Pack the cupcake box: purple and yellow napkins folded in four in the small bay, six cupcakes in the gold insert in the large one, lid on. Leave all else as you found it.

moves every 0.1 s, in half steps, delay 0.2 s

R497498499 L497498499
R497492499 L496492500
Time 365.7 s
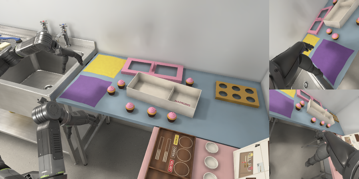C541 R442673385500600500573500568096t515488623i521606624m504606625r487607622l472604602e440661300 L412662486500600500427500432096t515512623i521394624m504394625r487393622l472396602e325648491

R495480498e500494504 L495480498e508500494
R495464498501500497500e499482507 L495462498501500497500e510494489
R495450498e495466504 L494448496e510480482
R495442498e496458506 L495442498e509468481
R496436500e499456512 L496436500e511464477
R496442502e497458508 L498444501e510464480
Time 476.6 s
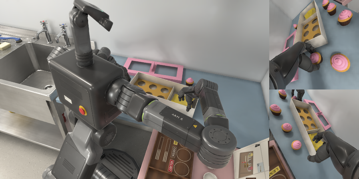C541 R562681431500600500473500596061t515509625i524585626m506585625r490540566l478539560e560623333 L480702500500600500401500515045t515482624i523422625m507422625r491460564l479461558e382670521

R461510501 Lr500500497
R483504501 L498496501l500499498
L500468500r499499498
L501434502l500499499
L504406500
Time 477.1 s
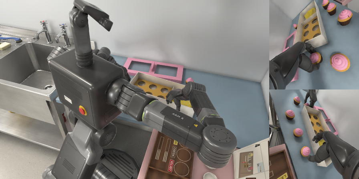C541 R552684431500600500464500593061t515509625i524585626m506585625r490540566l478539560e561624334 L480701500500600500401500515043t515482624i524423625m507424625r490460561l479460555e382669521

L509396496500498500500
L538416478500486500500
L571446458500474500500
L595478443498466501500
L600492441500464500500
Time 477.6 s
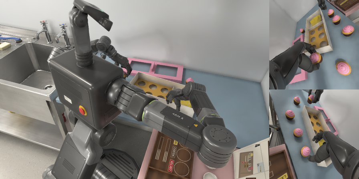C541 R552684431500600500464500593061t515509625i524585626m506585625r490540566l478539560e561624334 L486681497500600500400500507042t515481624i524424625m507424625r490459560l478460554e398666527

L587498449500468500500
L565498459502474499500
L536498477
L514500491499494498500
L500500500499498498500
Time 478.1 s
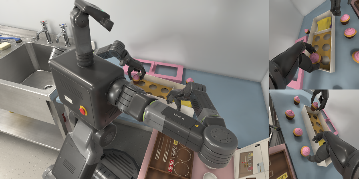C541 R553685431500600500464500593061t515509625i524585626m506585625r490540566l478539560e561624334 L505680485500600500401500484042t515481624i524424625m507424625r490459560l478460554e427671524

hold
hold
R500526500 L502524499
R500550500 L505550496t499495500i500503500m500504500r500499499l500499499
R500566500 L503568497
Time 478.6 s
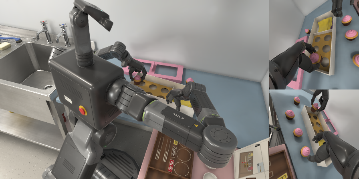C541 R552686431500600500464500593061t515509625i524585626m506585625r490540566l478539560e561624334 L506682485500600500401500483042t515481624i524424625m507424625r490459560l478460554e427672524

R499562503 L502564499
R499558503 L500558500
R498552501 L498550501
R498532501 L498542501
L498532501500500500500
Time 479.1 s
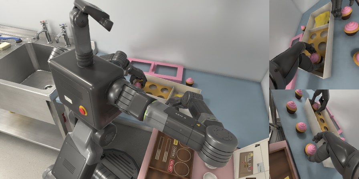C541 R553701431500600500464500593061t515509625i524585626m506585625r490540566l478539560e563628337 L506697484500600500401500483041t514481625i524425626m507425626r490458559l478459553e421679520

L498518501
hold
hold
hold
Rt500506500i500495500m500494500 Lt500497500i500501500m500501500
Rt500511500i500489500m500489500 Lt500501500i500499500m500500501
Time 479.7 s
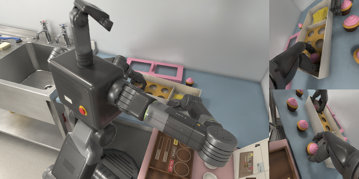C541 R552702431500600500464500593061t515509625i524585626m506585625r490540566l478539560e564628337 L506701484500600500401500483041t514481625i524425626m507425626r490458559l478459553e419680519

Rt500512500i500488500m500488500 Lm500499500
Rt500501500i500499500m500499500 L499500503t500502500i500498500m500498500
Rt501504499i499501499m500499499r500500499l501500498 Lt500502500i500497500m500497499
Rr500500497 Lt500503500i500497500m500497500
Rt501506499i500497500m500496499l501500497 Lt501505500i500495500m500494500r500500502l500500502
Ri500497500r500500497l501500497 Lt501503500i500497500m500496500r500502503
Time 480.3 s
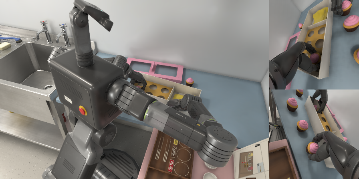C541 R552702431500600500464500593047t515516624i524578625m506578625r490540565l479539559e564628337 L506701484500600500401500483047t514484625i524422626m507423626r490458559l478459553e419680519

Rt499504499m500495499r500500497 Lr500502504l501502503
Rt499505500i500497500l500501498 Lr500502503l501502503
Rr500501498l500501498 Lr500500502l501501503
Lm499499500r500500502
L500488500l500500502
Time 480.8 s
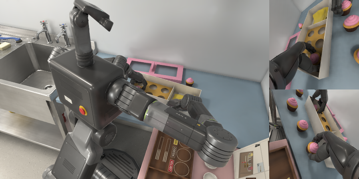C541 R552702431500600500464500593044t515517624i524576625m506576625r490540561l479539555e564628337 L506701484500600500401500483054t515488625i524419626m507418626r490461563l479461557e419680519

L501472502m499500499r500500502
L501446502
L500424500m500501500
L497416488500508500500
Rt501506499i500498500m500496500r500501499l500501499 L489428472500520500500e537464518
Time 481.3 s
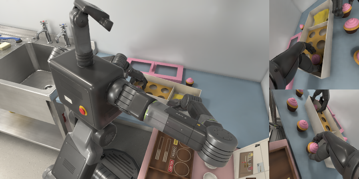C541 R552702431500600500464500593044t514517625i524576625m506576625r490541560l479540554e564629337 L507695484500600500401500483054t515488625i524419626m506418625r490460566l478461559e423677521

R498482501 L484454457500530500500
R498450501 L481478449500536500500
R499418503 L481494445498538501500
R497402503 L480502443498540501500
R491408524 L480504443500540500500
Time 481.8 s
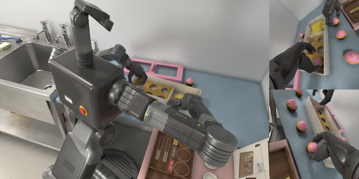C541 R553697431500600500464500593043t515518624i524575626m507576626r490542559l478541553e562626335 L504683476500600501400500503054t515488625i524419626m506419625r490460566l478461560e428672523

R482432557 L481504445500538500500
R475460589 L482502447500538500500
R471482608500502500500e561578608 L482502447498538501500
R467494614e555568624 L482502447498540501500
R466498613500504500500 L481502445498540501500
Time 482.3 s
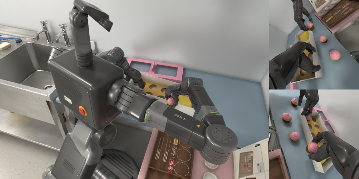C541 R549681442500600500464500593042t515518624i524575626m507576626r490542559l478541553e570635347 L500684462500600501406500535054t515488625i524419626m506419625r490460566l478461560e431673522

R468498598 L482502447500536500500
R475498580 L483502453500530500500
R482500552 L487502466500522500500
R491498524 L492500484
R496498506
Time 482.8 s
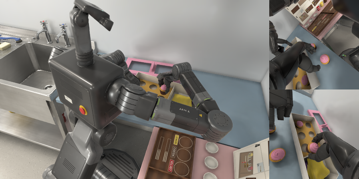C541 R543681466500600500466500594042t515518624i524575626m507576626r490542559l478541553e577646372 L496684450500600501420499561054t515488625i524419626m506419625r490460566l478461560e437674519

L497498499
hold
R496502500 L498502501t500503500i500497500m500497500
R493524503 L498524501t500504500i500496500m500496500
R489548505t499505499i499497499 L499550498
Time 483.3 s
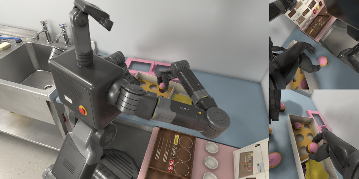C541 R542681468500600500466500594042t515518624i524575626m507576626r490542559l478541553e577646373 L495685448500600501422499563054t515488625i524419626m506419625r490460566l478461560e437674519

R489564505 L497564499
R493562503 L497564499
R496556502 L498558501
R498548501 L498552501
R498540501 L498532501
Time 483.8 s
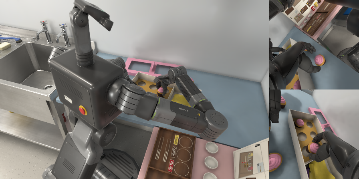C541 R541693468500600500466500594042t514518624i523574625m506575626r490542559l478541553e575652373 L496697448499600501422499563061t515491625i524415626m506415625r490460566l478461560e429680517

R498532501
R498520501
hold
hold
hold
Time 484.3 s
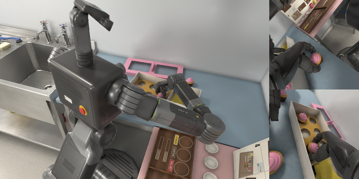C541 R541701468500600500466500594041t514518624i523574625m506575626r490542559l478541553e574654372 L496702448500600501422499563061t515491625i524415626m506415625r490460566l478461560e427682516

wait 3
Rt501505500i500499500m500496499 L497498499
hold
hold
L498498501
hold
Rt500503500i500499500m500498500 Lt500495500i500505500m500506500
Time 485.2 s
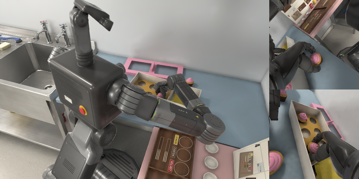C541 R541701468500600500466500594041t515518624i523575625m507575625r490542559l478541553e574654372 L496702448500600500422499563061t515491625i524415626m506415625r490460566l478461560e427682516

Rt499500500i500499500m500499500 Lt500489500i500510500m500511500
Rt500499500i500501500m500501500 Lt500489500i500511500m500512500
Rt500498500i500502500m500502500 Lt500490500i500507500m500505500
Rt500498500i500503500m500503500 Lt501500499i500501499m500501499
Rt500497500i500503500m500503500 Lt501495499i499502499m500502499r500499498l501500498
Rt500496500i500504500m500504500r500500502l500500502 Lr500500497
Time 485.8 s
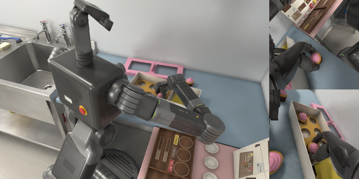C541 R541701468500600500466500594045t515516625i523576625m507577626r490542559l478541553e574654372 L496702448500600501422499563045t514484625i524424626m506424626r490460566l478461560e427682516

Rr500498503 Lt500494500i500503500m500503500l501500497
Ri500503500r500498504 Lr500500497
Rr500498503l500500502 Lt500494499i500504500r500500497l500500498
Rr500500502 Lm500504499l500500498
Rr500500502
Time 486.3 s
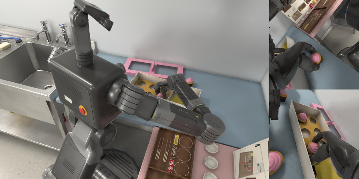C541 R541701468500600500466500594053t514512625i523581625m507581626r490540562l478541555e574654372 L496702448500600501422499563044t515484625i524424625m506424626r490460562l479461556e427682516

R498488501r500500502l500500502 Lr500499498l500499498
R496468502r500500502
R499438503
R500412504l501498502
R522410519
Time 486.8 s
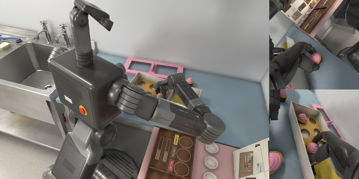C541 R541698469500600500466500594054t514512625i523581625m507581626r490540565l478541558e575652373 L496702448500600501422499563043t515483624i524425625m506425625r490459559l478460554e427682516

R550434541l501499500
R579466561l501500500e508486547 L498480501
R593488572l501500500 L498450501
R598498574500498500500l500500501 L501418502
R598502574 L502398504
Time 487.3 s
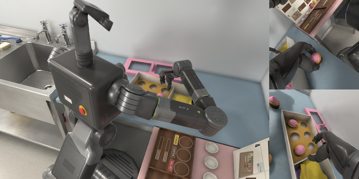C541 R552683477500600500466500594054t515512625i523581625m507581626r490540566l479539559e577648381 L496700448500600501422499563042t515483624i524425625m506426625r490459559l479460554e429680517

R598502574 L517406518
R595502573 L541432545500498500500
R596502575501498497500 L564464572498496501500
R595502573 L576484584500494500500
R586500566 L580496587500494500500t499494500i500503500r500499500
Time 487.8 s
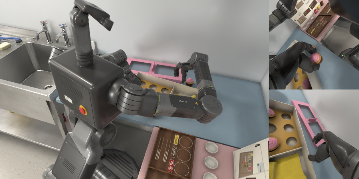C541 R575684494499600500465500594054t515512625i523581625m507581626r490540566l479539560e576649400 L501681453500600501422499562042t515483624i524425625m506426625r490459559l479460554e439670521

R568500552 L579498585499494498500
R545498535 L570498576499496498500
R520498515 L554498561501496497500
L535498539
L516498519502498499500
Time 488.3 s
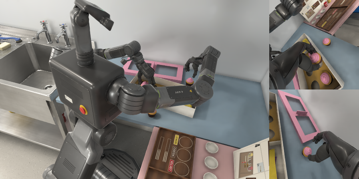C541 R593685507499600500464500593054t515512625i523581625m507581626r490540566l479539560e572645417 L520681473499600499419500559042t514482624i524426626m506426625r490459559l479460554e441665523

hold
Lt502494499
R498498501
L497498499
hold
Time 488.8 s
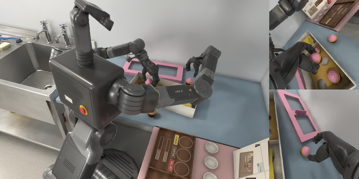C541 R593684507500600500464500593054t515512625i523581625m507581626r490540566l479539560e572645416 L523681477500600500419499558041t514482624i524425626m506426625r490459559l479460554e442665523

hold
hold
R497496497
R497494497 L497498497
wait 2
Lt500495499i499504499
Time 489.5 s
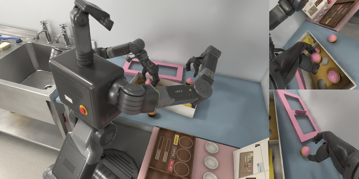C541 R593684507500600500464500593054t515512625i523581625m507581626r490540566l479539560e572645416 L523681476500600500419500558041t515482624i524425626m506426625r490459559l479460554e442665523

hold
R496502500t500498500i500503500m500503500 L497502499
R498524501t500496500i500504500m500504500 L498524496
R498548501e495516504 L499548494
R500564500e494522507 L500564496
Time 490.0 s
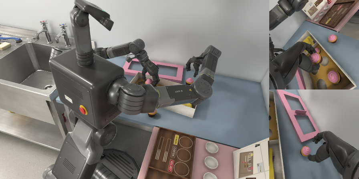C541 R593685507500600500464500593056t514511625i523583625m507582626r490540566l479539560e572646416 L523681476500600500419500558041t515482624i523426625m506426625r490459559l479460554e441665523

R498562501 L499562498
R498558501 L497556499
R496548500 L497546499
R497530499 L497540499
L497532499
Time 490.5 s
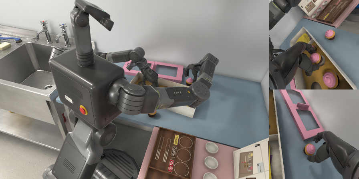C541 R593699507500600500464500593062t514508625i523585625m507585626r490540566l479539560e570651417 L524695476500600500419499558041t515482624i523426625m506426625r490459559l479460554e438672520

L496518500
hold
hold
R497498499
hold
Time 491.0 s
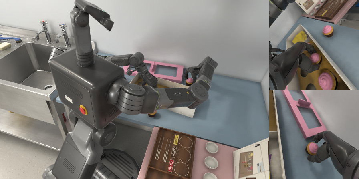C541 R593702507500600500464500593062t514508625i523585625m507585626r490540566l479539560e570652417 L523701475500600500419500558041t515482624i523426625m506426625r490459559l479460554e436675519

hold
Rt501503500i500497500m500497500 Lt500496500i500502500
Rt501508500i500491500m500491500 Lt500499500i500501500m500501500
Rt501512500i500488500m500488500 Lt500501500i500499500m500499500
Rt500511500i500489500m500489500 Lt500501500i500499500m500498500
Rt500504500i500499500m500498499 Lt500502500i500498500m500497500
Rt500503499m500498499l500500499 Lt500502500i500497500m500497500
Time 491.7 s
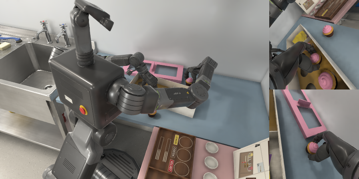C541 R593702507500600500464500593045t515515625i524576625m507576626r490540566l479539560e570652417 L523701475500600500419500558044t515484624i524425625m506425625r490459559l479460554e436675519

Rt500505499i500500499r500500497l500500497 Lt500504500i500494500m500495500r500500501l500500501
Rt500506499i500496500m500495499 Lr500500502l500501502
Rr500500497 Li500497500m500497500r500500503l501502503
Rr500500497l501501498 Lr499500503l501502503
Rl501501498 Lr499500503
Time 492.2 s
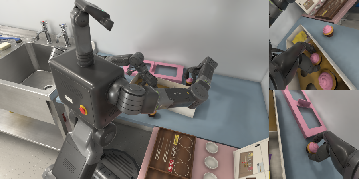C541 R593702507500600500464500593044t515516624i524575625m507575626r490540563l479539557e570652417 L523701475500600500419500558053t514488624i524419626m506420625r490459561l479461556e436674519

Rr500501498l500501498 Lr500500502l500500502
L497496499r500500502
Rr500501498l500500498 L499480498
L499458498l500499501
L499428498r500501501
L491414500500502500500
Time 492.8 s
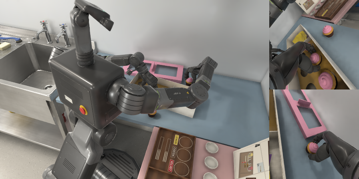C541 R593702507500600500464500593043t515516624i524575626m507574625r490541560l479540554e570652417 L524699475500600500419499558054t514488624i524419626m506419625r490459565l479462559e437673520

Rt501507499i499497499m499496499r499501500 L463420506500508500500r500501501
R496492500 L428442511500514500500
R496464500 L397472516500518500500
R496432500 L385492518500522500500
R495406498 L382502517498524501500
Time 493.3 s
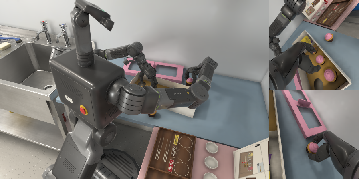C541 R593702507500600500464500593042t515517624i523574625m506574625r490541559l479540554e570652417 L516683477500600501422500563054t514488624i524419626m506419625r490460566l478461559e433667525

R490400493500496500500 L380504518498524501500
R463416482500488500500e517468479 L380504518498524501500
R432442467500478500500 L382504517501524502500
R408472452498470501500 L384504516501524502500
R398488446498466501500 L388504514501522502500
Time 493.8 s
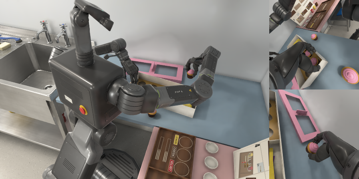C541 R589682506500600501460500592041t516518624i523574625m506574625r490542559l479540554e574645412 L488683481501600500435501576054t514488624i524419626m506419625r490460566l478461559e407666529

R393498444499466503500 L405504513499518503500
R393502446501466502500 L430504510499514503500
R396502447501466502500e506512460 L460502505498510501500
R401500449500466500500t499505500i500497500
R416500455498472501500
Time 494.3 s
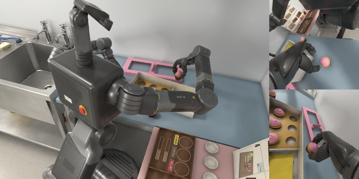C541 R565680493501600501437500578041t516518624i523574625m506573625r490542559l479540554e576649401 L466684484500600500448500585054t514488624i524419626m506419625r490460566l478461559e386661527

R436500466499478503500
R462500480499488503500
hold
hold
hold
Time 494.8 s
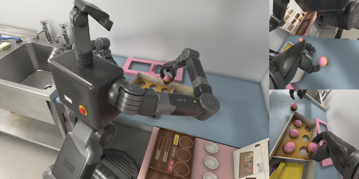C541 R550680485500600500424500565041t515517625i523574625m506573625r490542559l479540554e576650397 L465684484500600500449500586054t514488624i524419626m506419625r490460566l478461559e386661527

hold
hold
L500498500
R500500500
hold
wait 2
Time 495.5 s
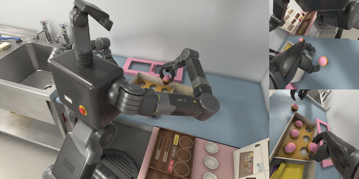C541 R550681485500600500424500565041t515517625i523574625m506573625r490542559l479540554e576650398 L465684485500600500449500586054t514488624i524419626m506419625r490460566l478461559e386661527

R500524500 L498526496t501502500i500497500m500497500
R501550502 L500552496t501504500i500496500m500496500
R498566501 L500568496m500496500
R498562501 L499562498t500502500
R499556498 L499558498
R500548500 L497550499
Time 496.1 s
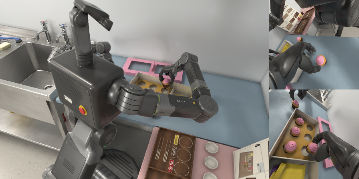C541 R550690486500600500424500565041t515517625i523574625m506573625r490542559l479540554e575655397 L465694484500600500449500586061t515491624i524415626m506415625r490460566l478461559e383665524

R499538498 L499530498
R497532499 L499512498
R499520498
hold
Rt501506499m501498500
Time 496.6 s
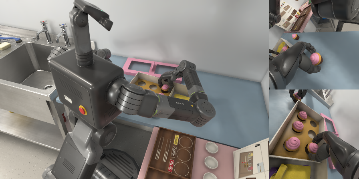C541 R550701486500600500424500565041t515517625i523574625m506573625r490542559l479540554e573659396 L465702484500600500449500586061t515492624i524415626m506415625r490460566l478461559e382667522

hold
hold
Rt500503500i500499500m500498500 Lt500493500i500505500m500505500
Rt500499500i500499500m499500500 Lt500488500i500511500m500511500
Ri500501500m499501500 Lt500487500i500512500m500512500
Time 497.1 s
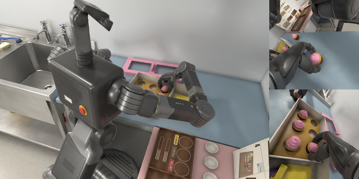C541 R550701486500600500424500565041t515518624i523574625m507574626r490542559l479540554e573659396 L465702484500600500449500586061t515491624i524415626m506415625r490460566l478461559e382667522

Rt500498500i500502500m499502499 Lt500499500i500501500m500501500
Rt500498500i500503500m500502499 Lt500496499i500500499m500499499r500500498l501500499
Rt500497500i500503500m500503500 Lt500495499r500500497l501500497
Rt500496500i500505500m500506500r500500502l500500502 Lt500494500i500503500m500503500
Rt500496500l500500503 Lm500503500r500500497
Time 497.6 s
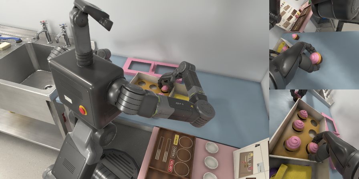C541 R550701486500600500424500565047t515515624i523577626m506576625r490542559l479540554e573659396 L465702484500600500449500586046t515483624i524422625m506421625r490460564l479461558e382667522

Rt500496500i500503500l500500503 Li499505500m500504500r500500497l500500498
Rr500500502l500500502 Lt501495499
Rr500500502l500500502 Lt501494499m500504499r500499498l500499498
Rt500497500r500500502
R501488497r500500502
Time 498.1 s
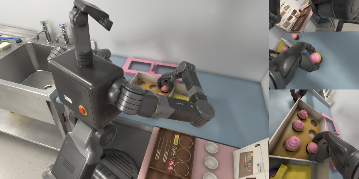C541 R550701486500600500424500565054t515512624i524581626m506582625r490541562l478540557e573659396 L465702484500600500449500586044t515482624i523423625m506423625r490460561l479461555e382667522

R499468498r500500502l501500501e507482501 Lm500502500r500499499l500499499
R499440498e511470504
R497414497t500501500r500499501
R485412476t500502500r500499501l500499501
R469434442500498500500
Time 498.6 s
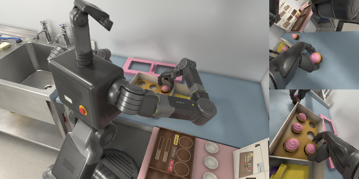C541 R550692486500600500424500565056t515510624i524581626m506582625r490541565l479540559e575654397 L465702484500600500449500586043t515482624i523423625m506424625r490459559l478459553e382667522

R454464411 L499480498
R447488395t500501500r500500501 L499448498
R443500390 L502416499
R442504388498498501500l501500500 L504398500
R443504392e492474398 L526408508
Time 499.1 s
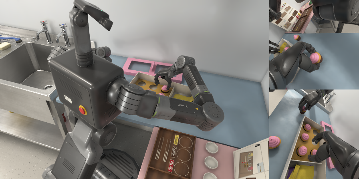C541 R540683467501600501423500564054t515512625i524581626m506582625r490540566l478539560e576650380 L465694484500600500449500586043t515481624i523424625m506424625r490459559l478459553e383665524

R444504394e488464398 L559432523
R451504404501498502500 L592464537t499495499i500504499m500503499
R460504422 L610486542501502502500
R474502448 L615496544
R487500477 L613500545
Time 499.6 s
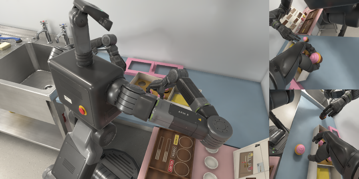C541 R527684443500600501423500563054t515512625i524581626m506582625r490540566l479539560e573643357 L481680490500600500449500586042t515482624i523424625m506424625r490459559l478459553e403663530

L611500546
L610500544501502497500
L600500540t501494500i500502500
L579500532
R497498499 L551500520
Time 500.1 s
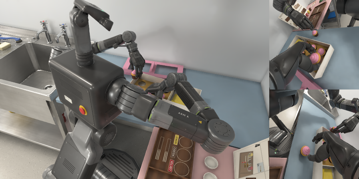C541 R526684440500600501422499563054t515512625i524581626m506582625r490540566l479539560e572641354 L507680500499600500451500587042t514481624i524425625m506425625r490459559l478459553e428661529

L522498510
L503498503
L496498502
L496498502500500500500
hold
